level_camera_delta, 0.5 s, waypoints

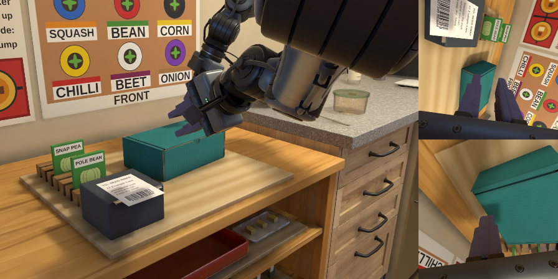R -51 239 1090, -44 90 -3, 54 24 -81, 0. L -49 196 692, -61 51 60, -38 -86 35, 24. Base. Camera 406, 0 31 95, 100 -1 0

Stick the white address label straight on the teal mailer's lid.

R501500501500501500500 L474585429522505524500 B500500500
